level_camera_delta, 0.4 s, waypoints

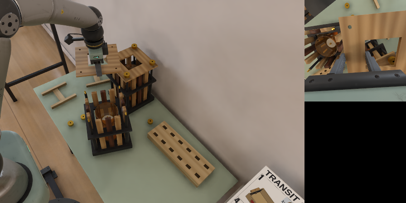R -175 662 689, 0 100 0, -22 0 98, 49. Base. Camera 985, 5 78 62, 100 -6 0

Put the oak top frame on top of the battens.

R539510360500495500491 B500500500
